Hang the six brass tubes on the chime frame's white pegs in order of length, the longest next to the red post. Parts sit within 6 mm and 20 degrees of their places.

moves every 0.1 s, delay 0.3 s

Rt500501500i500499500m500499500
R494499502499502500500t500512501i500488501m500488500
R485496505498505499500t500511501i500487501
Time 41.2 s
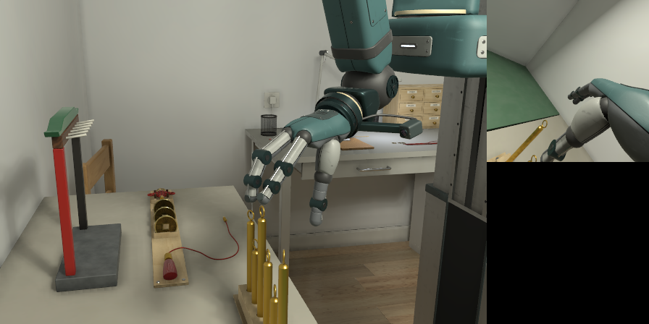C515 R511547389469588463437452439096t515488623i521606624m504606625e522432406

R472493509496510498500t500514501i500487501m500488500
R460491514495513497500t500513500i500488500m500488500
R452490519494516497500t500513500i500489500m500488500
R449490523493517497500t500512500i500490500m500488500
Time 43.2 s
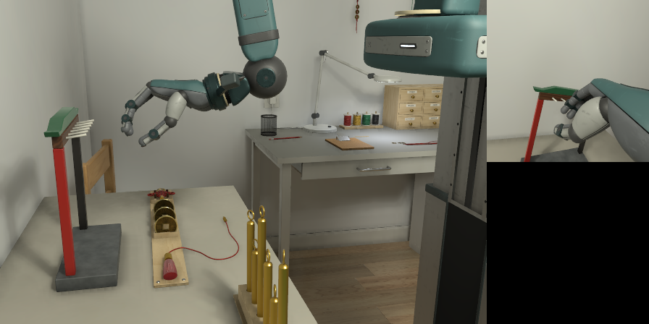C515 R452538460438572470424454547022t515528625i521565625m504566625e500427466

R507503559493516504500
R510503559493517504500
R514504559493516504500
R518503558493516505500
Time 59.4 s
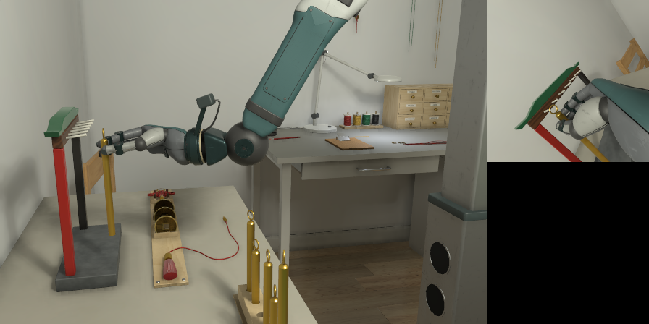C515 R437545454414510450450499587008t515536624i521558625m504559625e550472449

R489501498
R490502499501500500500
R492502499
R496502499500500500500
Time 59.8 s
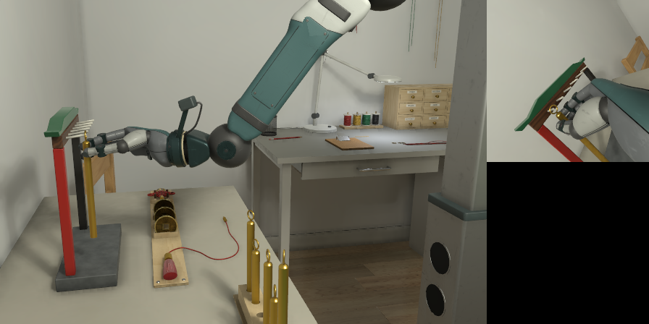C515 R431546453414511450449499586008t515536624i521558625m504559625e550479448

R498500500
hold
hold
R501500500
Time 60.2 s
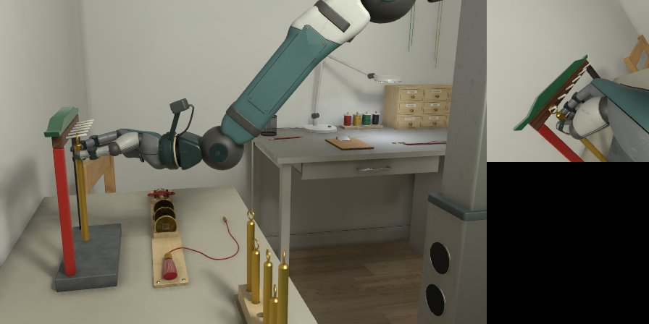C515 R429546452414511449449499586008t515536624i521558625m504559625e551482447

Rt501505499i500496499m500497499
R501500500t500502500i500499500m500499500
Rt500499500i500501500m500501500
Rt500498500i500503500m500503500
R500500500
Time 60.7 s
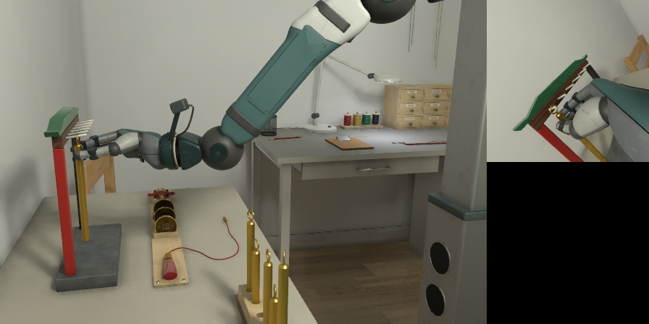C515 R429546453414511449449499586008t515535624i521558625m504559625e551482447

hold
Rt500499500
Rt500499500
R501500500t500499500
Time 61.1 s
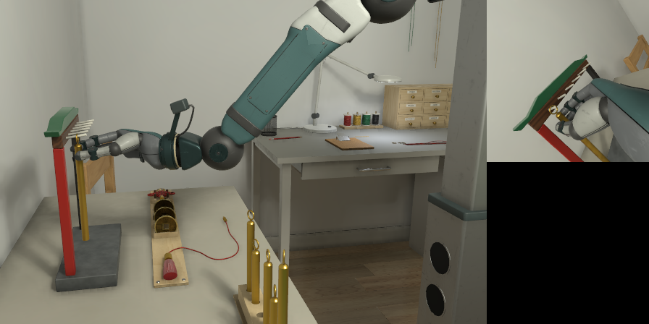C515 R429546453414511449449499586013t515533624i521561625m504561625e551482447

R505500503
R510500507500501500500
R515500507
R519499504500501500500t501496500i500504500m501504500
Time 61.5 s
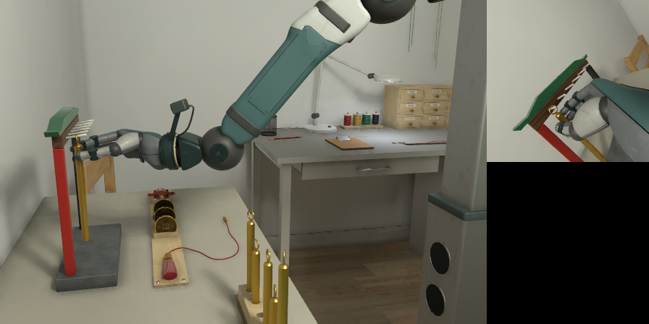C515 R429547453414511449449499586014t515533624i521561625m504562625e551481448

R529500496500500500500
R538500488500499500500
R545500481500498500500t500498500m500501500
R549500478499497500500
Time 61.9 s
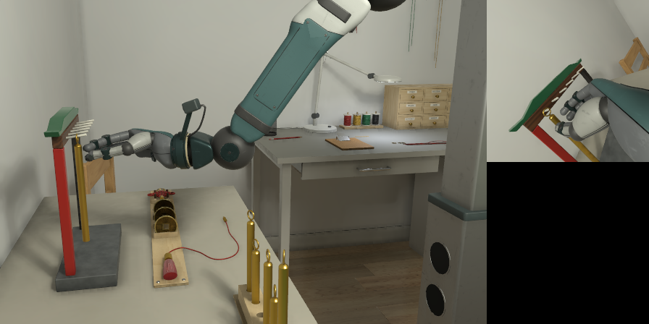C515 R436546455414511451450499587017t515531624i521563625m504563625e550473449

R552501477499497500500
R552501477499497500500
R552501477500497501500
R551501477500496501500
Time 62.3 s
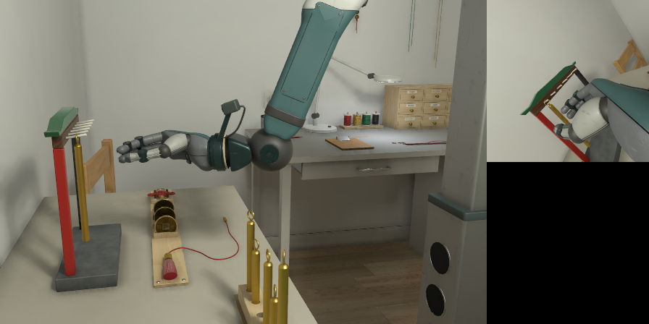C515 R455547448415511449448499586022t515528624i521565625m504565625e549462446

R551501476499496500500
R552501476499496500500
R552501477499496501500
R552502477500495501500
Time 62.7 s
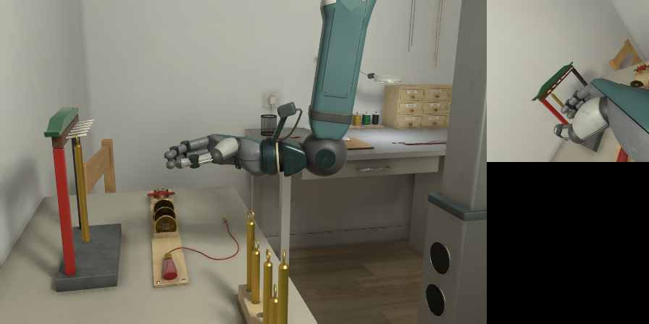C515 R476547440417511445445499583022t515528624i521565625m504565625e549457443

R549508477500495500500
R545515479499495500500
R536525483499496500500
R526532488500497501500
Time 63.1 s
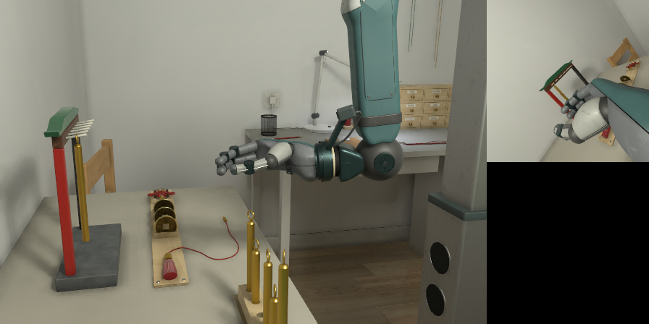C515 R497547431420511441440500580022t515528624i521565625m504565625e549458438

R517530492500498501500
R511523495
R505512497
hold
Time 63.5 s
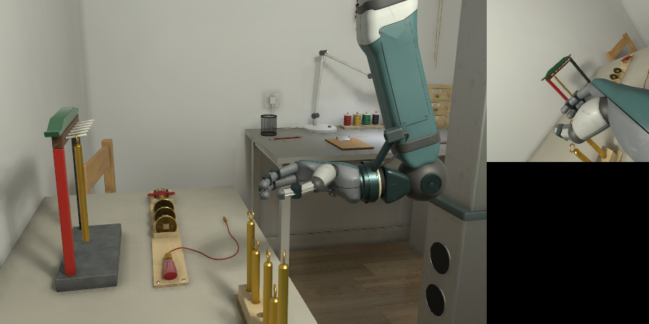C515 R511558425423510437437500577022t515528624i521565625m504565625e549471435

hold
hold
B504500500
B516500500
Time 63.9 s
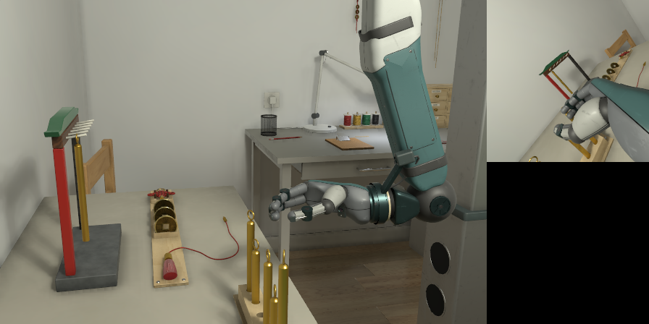C515 R513562424423510436436500577022t515528624i521565625m504565625e549475434

B532500500
B546500500
B555500500
R500500500500500500500 B557500500
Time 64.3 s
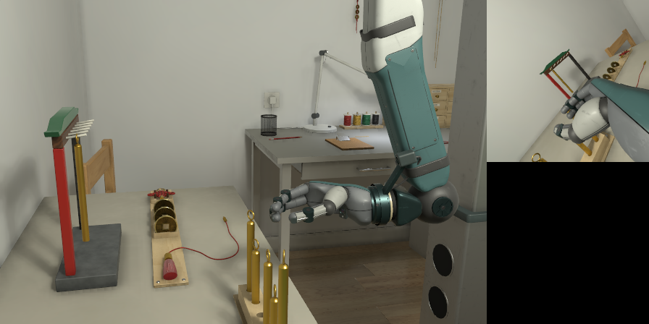C515 R514562419424510436436500577022t515528624i521565625m504565625e550474428

R500500501 B553500500
B542500500
B527500500
hold
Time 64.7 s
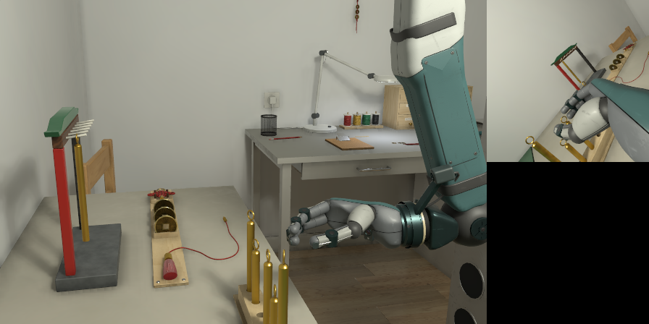C515 R519562396424510436436500577022t515528624i521565625m504565625e555474406

hold
hold
hold
hold
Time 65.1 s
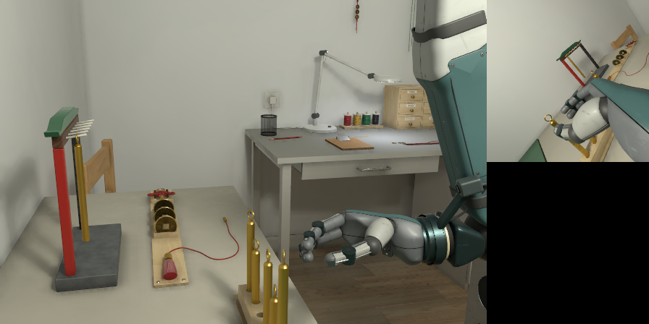C515 R520562389423510436436500577022t515528624i521565625m504565625e557474400

hold
hold
R494505497
R488510493500499500500
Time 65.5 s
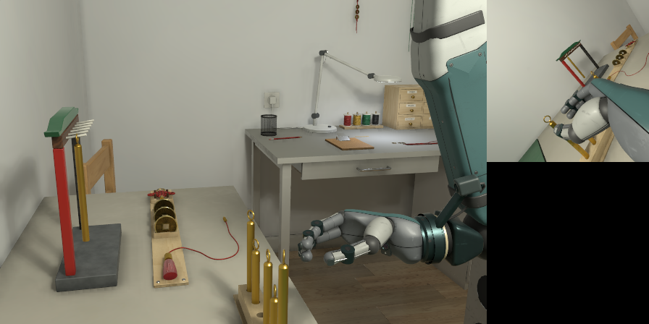C515 R520562389424510436436500577022t515528624i521565625m504565625e557474400

R483512490500498500500
R482510490500498500500
R485506490500498500500
R489502491500498500500
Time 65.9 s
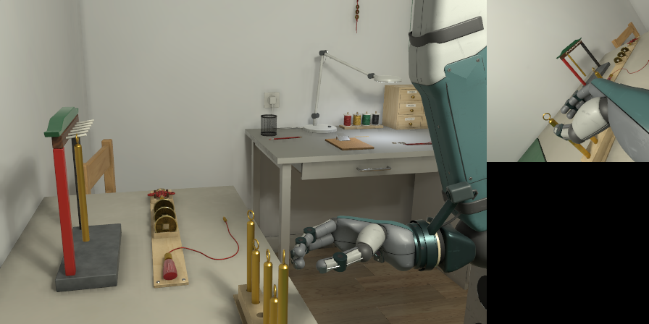C515 R516565387425509435435500576022t515528624i521565625m504565625e557477398

R491500492
R493500494500499499500
R496500496
hold
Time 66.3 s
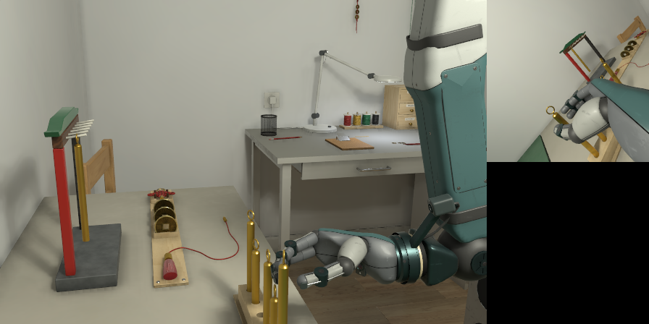C515 R511567383426509433433500574022t515528624i521565625m504565625e557478396

hold
Rt500505500i500495500m500495500
hold
Rt500505500i500495500m500495500
Rt500505500i500494500m500495500
